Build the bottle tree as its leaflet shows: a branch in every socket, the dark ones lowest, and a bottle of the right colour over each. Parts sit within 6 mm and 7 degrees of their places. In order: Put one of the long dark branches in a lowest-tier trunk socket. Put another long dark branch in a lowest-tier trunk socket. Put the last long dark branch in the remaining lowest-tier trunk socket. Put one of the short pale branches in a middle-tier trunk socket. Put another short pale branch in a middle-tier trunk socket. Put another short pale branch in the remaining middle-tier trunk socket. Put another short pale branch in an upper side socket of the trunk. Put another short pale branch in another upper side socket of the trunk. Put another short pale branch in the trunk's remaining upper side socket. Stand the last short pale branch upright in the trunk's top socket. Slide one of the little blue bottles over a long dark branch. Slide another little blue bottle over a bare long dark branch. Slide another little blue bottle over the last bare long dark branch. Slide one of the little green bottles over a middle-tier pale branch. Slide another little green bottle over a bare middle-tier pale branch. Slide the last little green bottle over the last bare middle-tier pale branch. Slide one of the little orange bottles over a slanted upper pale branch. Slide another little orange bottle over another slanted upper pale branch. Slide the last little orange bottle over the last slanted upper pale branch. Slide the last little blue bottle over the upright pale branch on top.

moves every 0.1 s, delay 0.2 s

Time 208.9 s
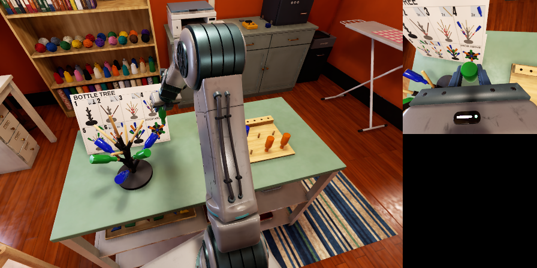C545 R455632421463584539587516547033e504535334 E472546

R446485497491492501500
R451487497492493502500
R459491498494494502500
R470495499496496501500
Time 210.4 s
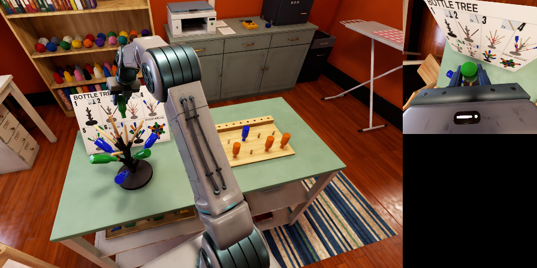C545 R417621417456589514576529558033e487546342 E472546

R499501502
hold
R499505499499500500507
R500511493498500500500
R501513491
R500511494
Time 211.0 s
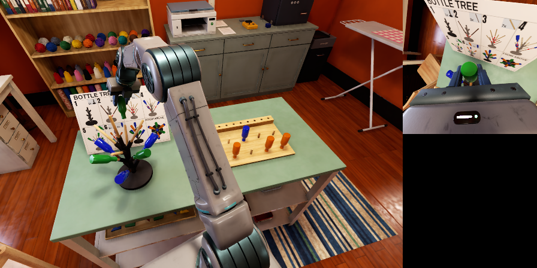C545 R417623417456589513576529558033e487547342 E472546

R500509497
R499507498499500500500
R500507497498501500500
R500510496497501500500
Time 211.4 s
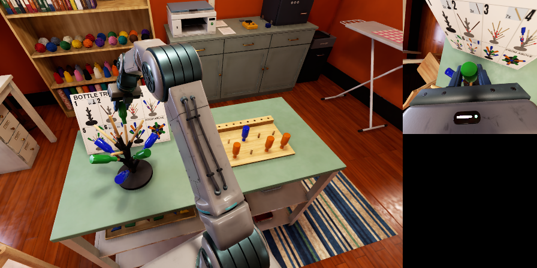C545 R418627414456589512576530557034e487546341 E472546

R501517492494500499500
R502525487491499498500
R502529484490500499500
R502530482491500499500
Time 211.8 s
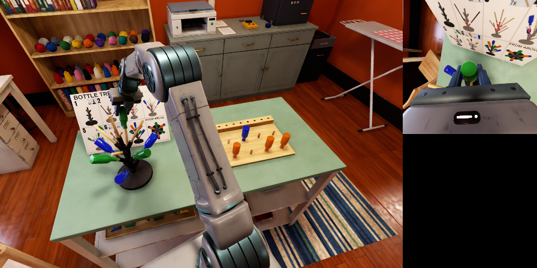C545 R418632410457590507577533555034e487547342 E472546

R502525483494500499500
R501519486
R501513491499500500500
R501508495
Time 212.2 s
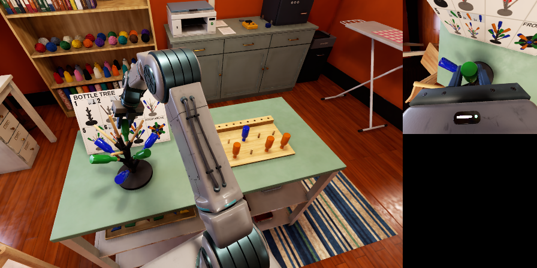C545 R419643402458591497577537551034e487549345 E472546

R500504499
hold
hold
hold
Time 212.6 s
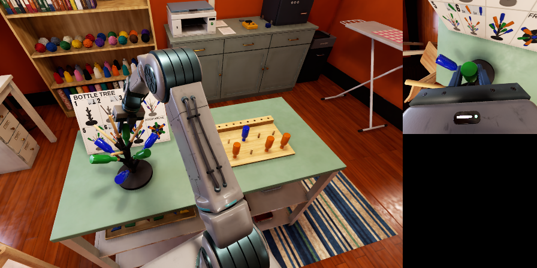C545 R420645400458591497577538551034e487549345 E472546

R499502502500500500518
hold
hold
hold
R500500502
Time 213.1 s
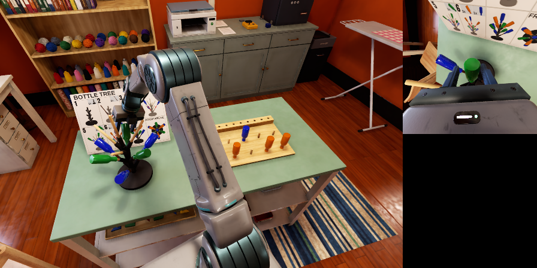C545 R419646400458591497577538551052e487549345 E472546

R501493505
R503484509
R504476512
R508474514500500500504
R522483512
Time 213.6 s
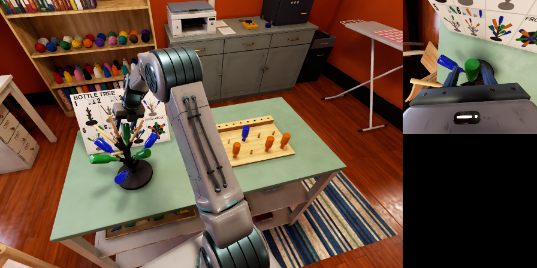C545 R420642402458591497577538551052e488548344 E472546

R538494510501500500500
R549502508503500500500
R552506506504500500500
R553509505505500500500
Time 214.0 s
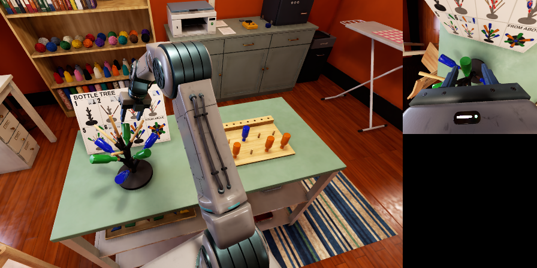C545 R430634406458591498577537551056e494545343 E472546

R554509505506499500500
R554509504505499499500
R554510504505500499500
R553511504505500500500
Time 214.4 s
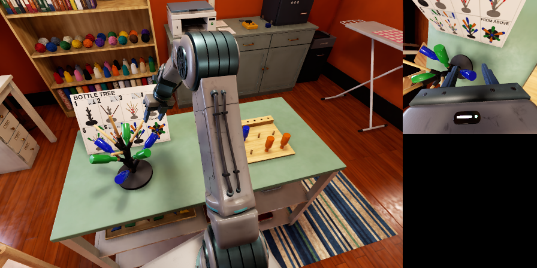C545 R453637408457590504577533554056e506539340 E472546

R554511504505500500500
R554510504505500500500e525489486
R554510503505499499500e525491486
R553511502506499499500e528493487
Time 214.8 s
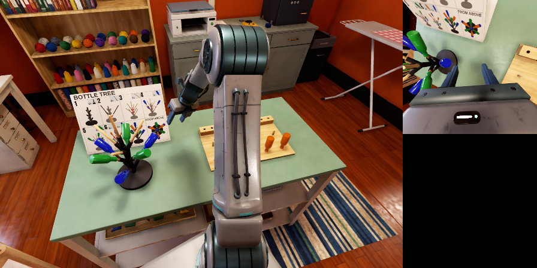C545 R476641409457590511577529557056e517537338 E472546

R554511502505500500500
R554510502505500500500
R554511502505500500500
R553511502505500500500
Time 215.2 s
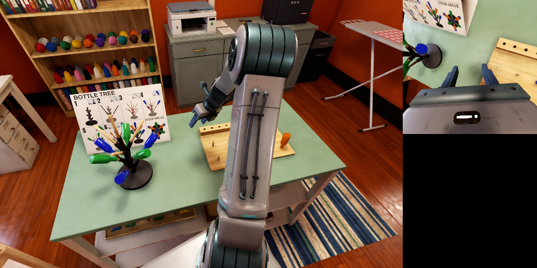C545 R499644410458589519576524560056e528536336 E472546

R553510502505500499500
R554510502506500499500
R554510502506500500500
R555510503505499500500
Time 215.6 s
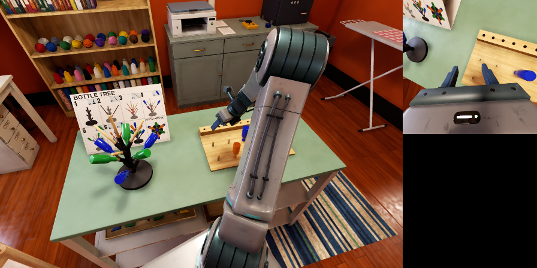C545 R522648410458587525576519562056e540538335 E472546

R554510504505499500500
R553511504505500500500
R553511503505500500500
R554511503506500500500
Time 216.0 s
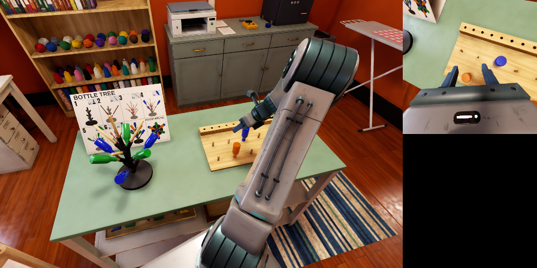C545 R546652411457585532576514564056e554543334 E472546

R554510503506500500500
R554511504505500500500
R553511504505500499500
R553512504506500499500
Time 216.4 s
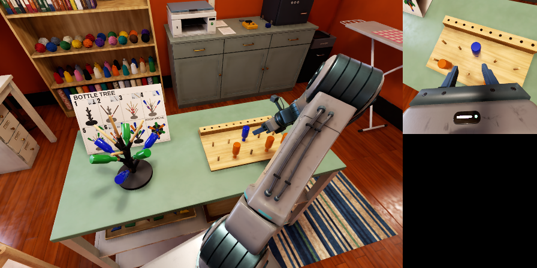C545 R569656412457581539575509565056e567550333 E472546

R552512504506500500500
R547512504504500500500
R539511504503500500500e518520497
R527509504e513515498
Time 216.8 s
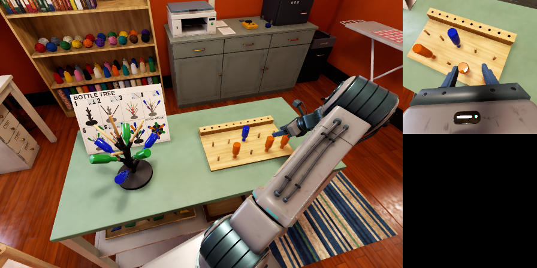C545 R592660414457578545575503566056e580561332 E472546

R517508503
R508506502
hold
hold
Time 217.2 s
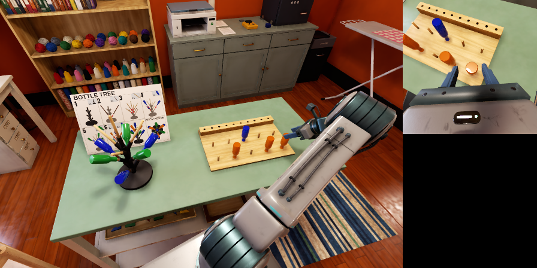C545 R605664415456576547575502566056e585569333 E472546

hold
hold
R496510505500501499500
R493520508
R492525509
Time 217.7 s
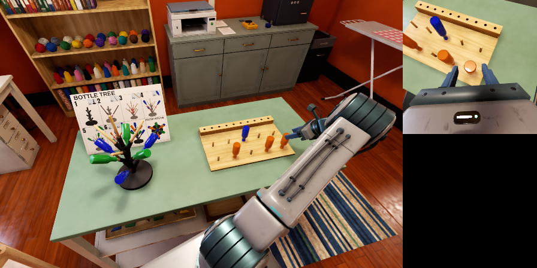C545 R606664415457577548575501566056e585570333 E472546

R494524508
R496518506
R497512504
hold
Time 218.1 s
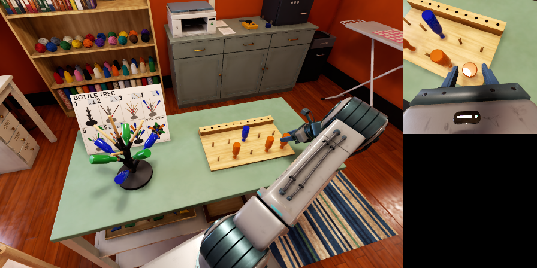C545 R603673418458577548576501565056e586575336 E472546

R499503501
R500502501500500500460
R500502501500500500460
R500502501500500500460
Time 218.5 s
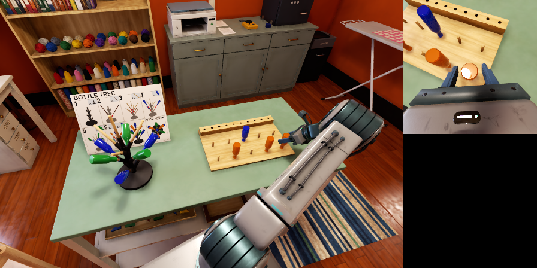C545 R602676419458577548576501565056e587577337 E472546

R500502501500500500490
R500502501500500500490
R500502501500500500490
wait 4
R499492501
R499481501
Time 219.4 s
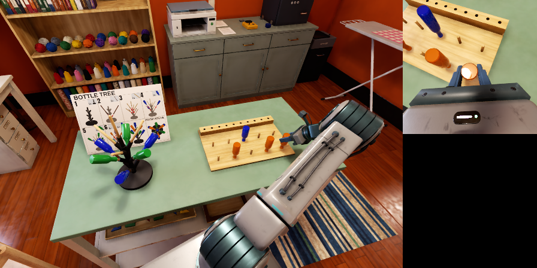C545 R602676419457577548576501566033e587577337 E472546

R500469501
R498464502
R488464505
R475466509499499499500
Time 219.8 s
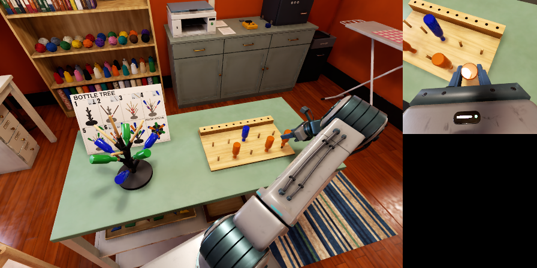C545 R602668419458577548576500565033e585572335 E472546

R464469511499499498500
R458471511499499497500
R455474510498498497500
R452476509498498497500
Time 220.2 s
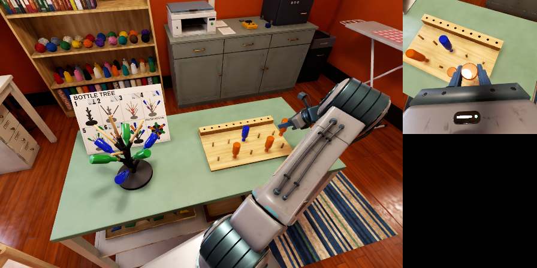C545 R593653421459578547575500566033e577560334 E472546

R451479508498498497500
R450480506498498497500
R450482504497498496500
R449484503497498496500
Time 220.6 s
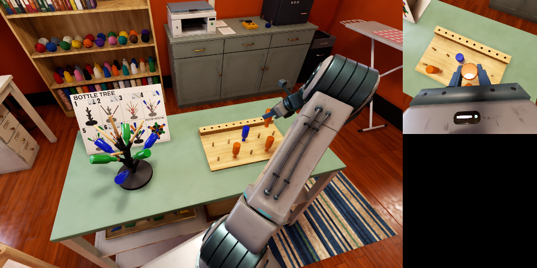C545 R573642424461581545574498568033e564549334 E472546

R448485502498497497500
R448486501498498497500
R448487500498498497500
R448487499498498496500
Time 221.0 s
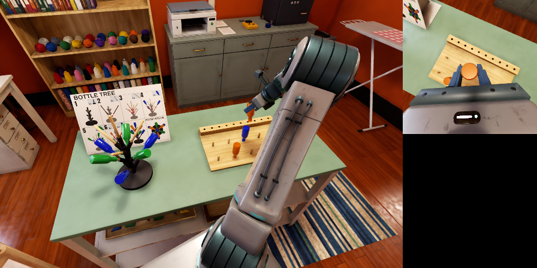C545 R551635425464584541571496570033e550540333 E472546

R448488498498498496500
R447489497498498496500
R446490496498498497500
R447491496497498497500
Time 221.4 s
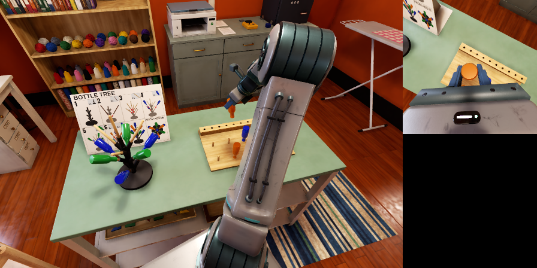C545 R529629424468587537569494572033e537534331 E472546

R447492495497498497500
R447492494498498496500
R447492493498498496500
R447492492498498497500
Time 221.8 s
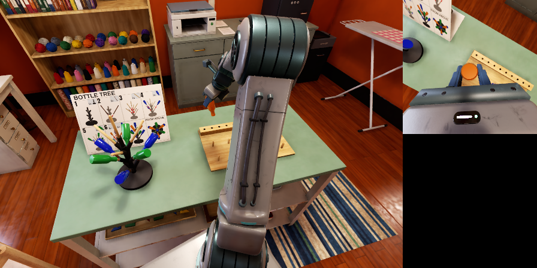C545 R506624421471590533567494574033e525531328 E472546

R447493492498498497500
R447493491498498496500
R446493491498498496500
R447494490498498497500
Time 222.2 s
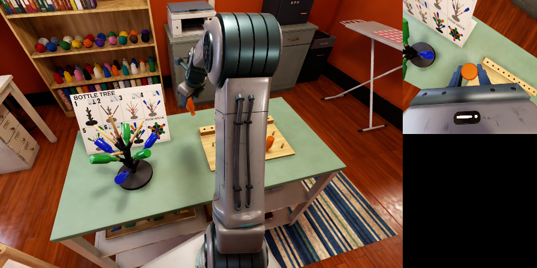C545 R484620417476592530564492576033e514529326 E472546

R448494490498498497500
R447494489498498497500
R446493489498498497500
R447494489498498496500
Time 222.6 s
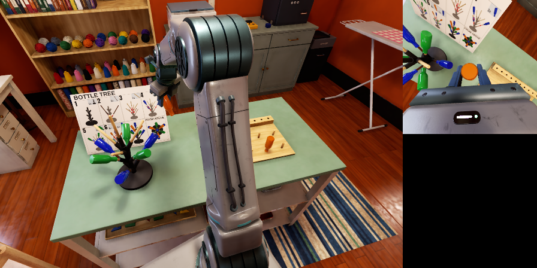C545 R462617413480594527561491578033e504530326 E472546

R448494489498498496500
R447494488498498497500
R447494488498498497500
R448494488498498497500
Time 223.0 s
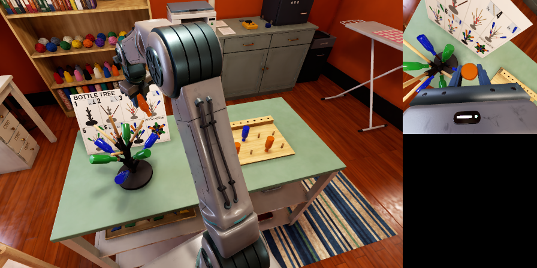C545 R439614407485596524559490580033e493534327 E472546

R448494487498498497500
R448493487498498496500
R447493487498498496500
R448494488498498497500
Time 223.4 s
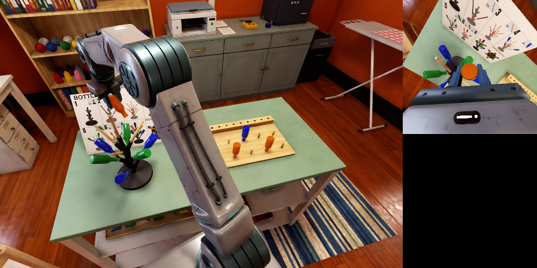C545 R417610401489597520556489582033e481540329 E472546

R454496489
R461497491499499499500
R471499494
R479501497
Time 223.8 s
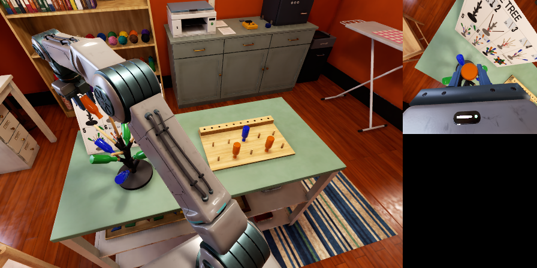C545 R397607395493598518553489584033e466551332 E472546

R489501500
hold
hold
R503508500500500499507
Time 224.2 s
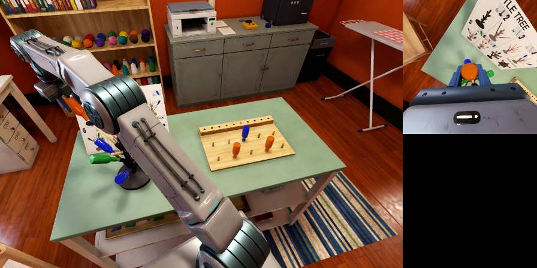C545 R388607392494598517553489584033e459558333 E472546

R506514498
R507513498
R505509500
R503507501
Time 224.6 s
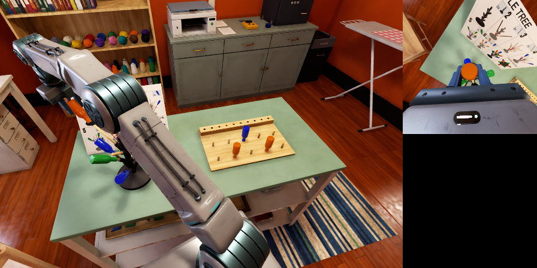C545 R389610392494598517553488584034e461556332 E472546

R501507501
R503508500499499498500
R504510499499499496500
R503508500499500497500
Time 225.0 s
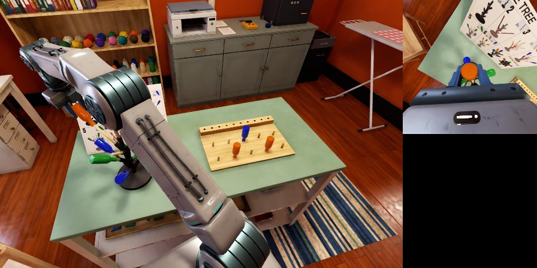C545 R391613391494598517553488584034e463554331 E472546

hold
R499501502
hold
hold
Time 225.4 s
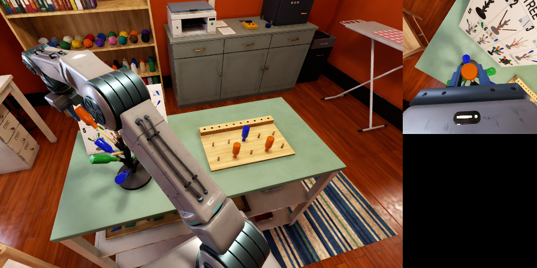C545 R393615390498599516552487585034e462554331 E472546

hold
R506513499498500496500
R513525496496500492500
R517531494496500491500
R517528494497500492500
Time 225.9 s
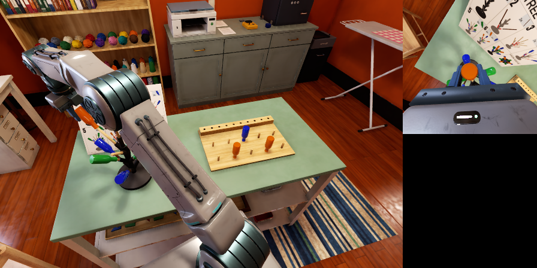C545 R394617390500599515552487585034e462554331 E472546

R515521495
R511516497
R507510499
R503506500
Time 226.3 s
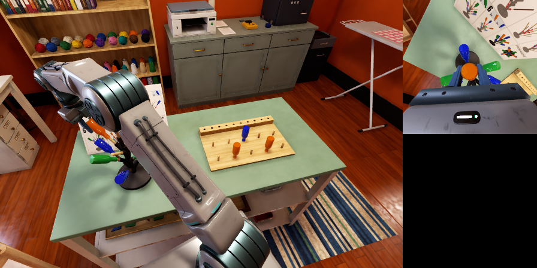C545 R401628387510599511550485585034e462555331 E472546

hold
hold
R499501501
hold
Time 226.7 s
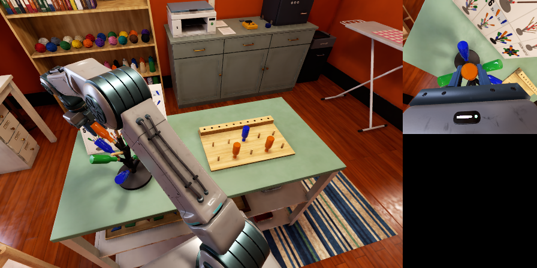C545 R404631386510599511550485585034e463553331 E472546

R499501501500500500518
hold
hold
R499502502
R498500502
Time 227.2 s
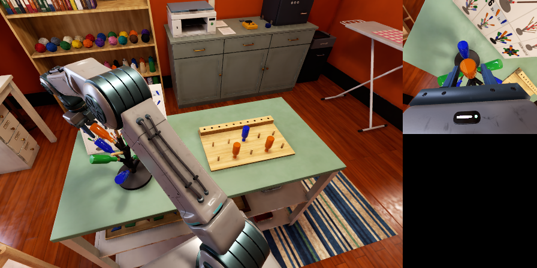C545 R404631386510599511550485585052e463553331 E472546

R495493503
R491484503
R488476503
R490473505500500500504
R508477509500500501500
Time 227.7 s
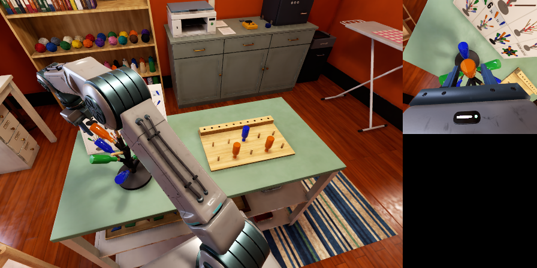C545 R402627386510599511550485585052e462553331 E472546

R530483514500499502500
R546488516500498504500
R551493516501497506500
R551498516501496507500
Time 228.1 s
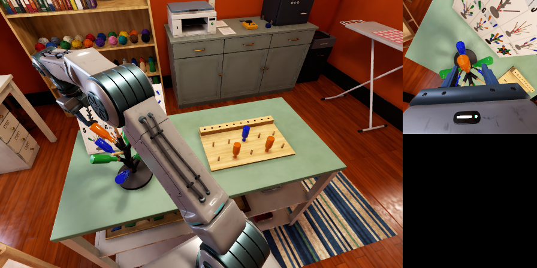C545 R406617389508599511550486586056e467550330 E472546

R552500516501496507500
R553502515501496507500
R553504514501496508500
R552506513501496508500
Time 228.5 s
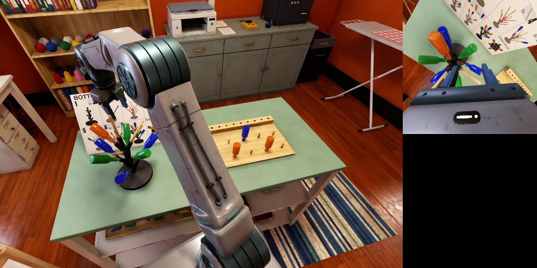C545 R428615396498599513546489588056e484537328 E472546

R552508513501496507500
R552510513501496507500
R552512512501496508500
R553513511501496508500
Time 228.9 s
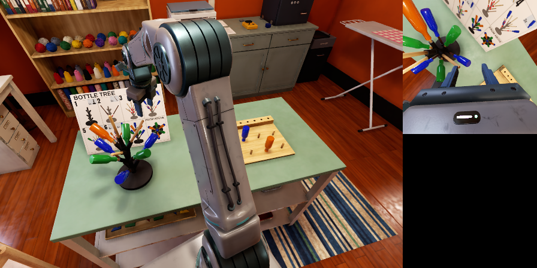C545 R451617401486598514542493591056e499531325 E472546

R552514510501496507500
R551516509501495507500
R552517508501495508500
R552518508501496508500
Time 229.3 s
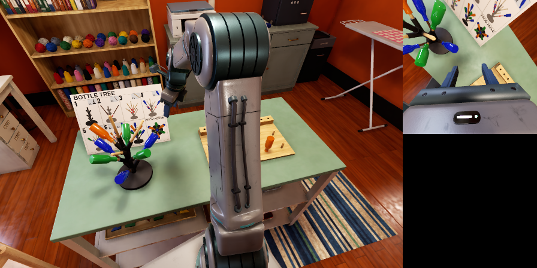C545 R474622405473595515537496593056e512529325 E472546

R551518507501496507500
R550519506501496507500
R551520505501496508500
R552520505501496508500
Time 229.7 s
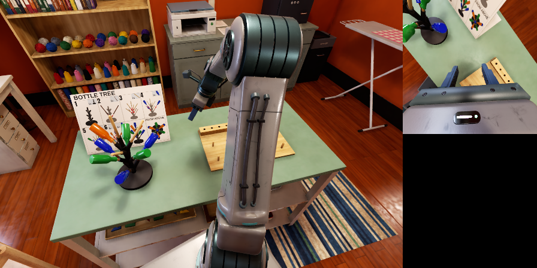C545 R496629408462591514531498595056e525531329 E472546

R551521505501496508500
R551521505501496508500e534514506
R551521503501496507500e535517506
R551520503501496507500e537519505
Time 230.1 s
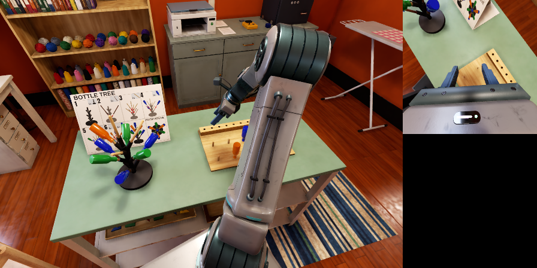C545 R518637410450586513525500597056e540537334 E472546

R551520502501496508500
R551521502501496508500
R551521502501496507500
R551520502501496507500
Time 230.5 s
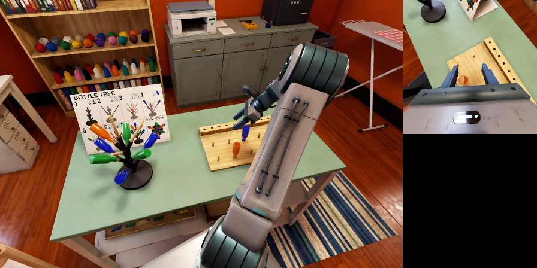C545 R540645411440579511519501598056e555548340 E472546

R551520502501496508500
R551521501501496508500
R550521501501496507500
R544518501501497506500
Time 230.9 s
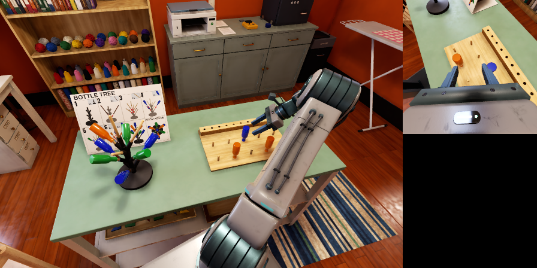C545 R562653411430571508513501599056e571564343 E472546

R537517501501498504500
R526514502500499502500
R516511502500499501500
R507507502
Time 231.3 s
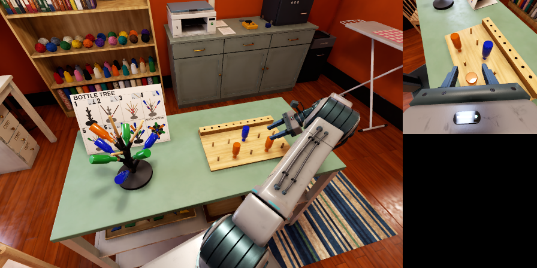C545 R582660411424565505508501600056e582583345 E472546

R502504501
hold
hold
R495512501
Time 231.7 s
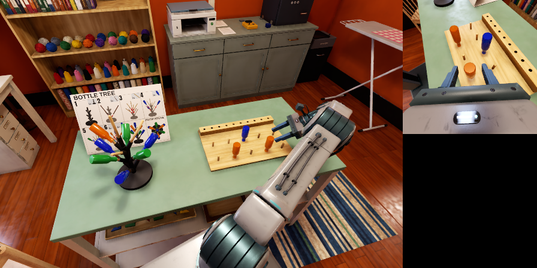C545 R586663411423564505507501600056e584590346 E472546

R490522501499500499500
R487527502
R489524502
R492518501
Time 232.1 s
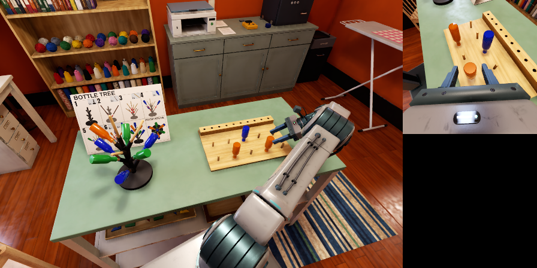C545 R584667411424564504507501600056e584591347 E472546

R495512501
hold
hold
R500501502500500500460
